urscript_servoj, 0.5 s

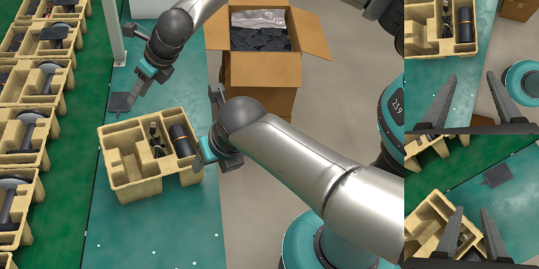R joints 105 33 -118 80 -100 61 88, 585 -195 138, 44 -14 -89, -55 -82 -14, 30. L joints 115 39 -118 107 -69 50 -13, 424 38 173, 13 -38 -91, -95 -31 -1, 52. Torso joints 165. Camera 466 472 759, -3 -65 -76, -100 5 0
servoj([1.8267, 0.5737, -2.0534, 1.3930, -1.7505, 1.0726, 1.5291]) # right
rq_move(159) # right
servoj([2.0158, 0.6742, -2.0623, 1.8726, -1.2058, 0.8746, -0.2247]) # left
rq_move(88) # left
set_torso([0.165])

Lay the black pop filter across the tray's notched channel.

servoj([1.7698, 0.7478, -2.1438, 1.4175, -2.0193, 0.7329, 1.2852]) # right
servoj([2.0179, 0.6741, -2.0611, 1.8719, -1.2037, 0.8774, -0.2250]) # left
set_torso([0.164])
